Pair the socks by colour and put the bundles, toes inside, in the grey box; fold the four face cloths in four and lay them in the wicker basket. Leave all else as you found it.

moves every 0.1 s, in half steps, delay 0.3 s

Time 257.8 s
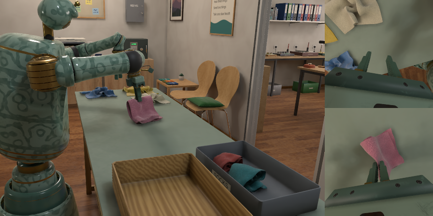C516 R474588609519598502547492412008e469529535 L437574675500600500471500404044e368540687

R507472468493506496500
R509474467491506495500
R507476468491506497500
R507476467491506497500
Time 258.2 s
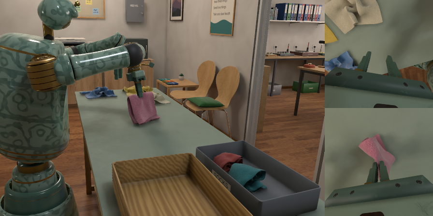C516 R475581602522598496543486411008e470522532 L437574675500600500471500404044e368540687

R506478464491506497500
R504480463492506497500
R504478463492506497500
R504480463491506497500
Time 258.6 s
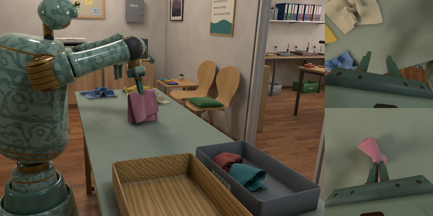C516 R477576595524596489539480410008e470516528 L437574675500600500471500404044e368540687

R503482461491506497500
R501482460491506497500
R502482458491506497500
R502482456491508495500
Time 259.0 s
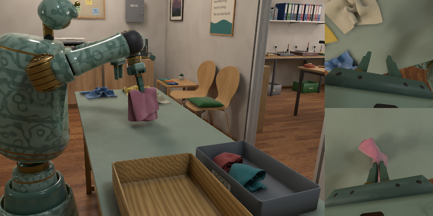C516 R478572587526595482535474410008e470510524 L437574675500600500471500404044e368540687

R500484456491506497500e501484477
R500488456492506497500e501484479
R501490460492506497500e498482480
R500492475494504498500
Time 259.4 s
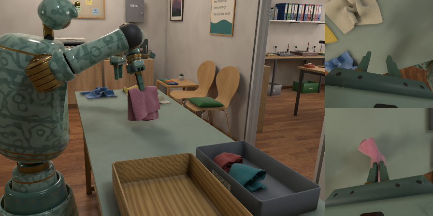C516 R479568578528593475529467410007e470506519 L437574675500600500471500404044e368540687

hold
hold
hold
hold
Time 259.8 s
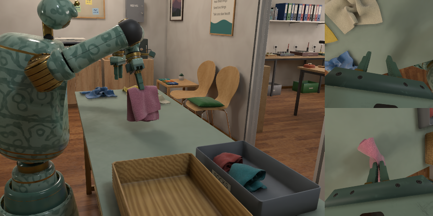C516 R479566571528592471526464411007e470503515 L437574675500600500471500404044e368540687

hold
R499500497
hold
hold
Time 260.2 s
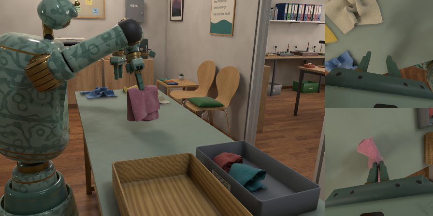C516 R479566571528591471526463411007e470503516 L437574675500600500471500404044e368540687

hold
hold
hold
hold
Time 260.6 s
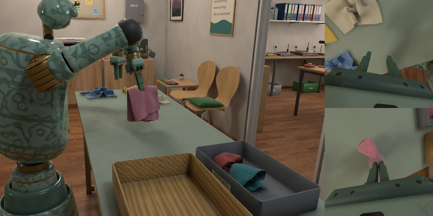C516 R479566571528591471526463411007e470503515 L437574675500600500471500404044e368540687

hold
hold
hold
hold
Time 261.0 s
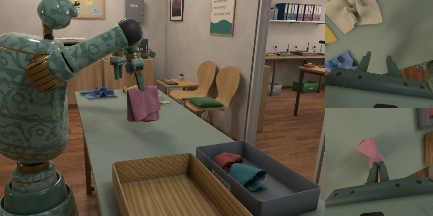C516 R479566571528591471526463411007e470503515 L437574675500600500471500404044e368540687

hold
hold
hold
hold
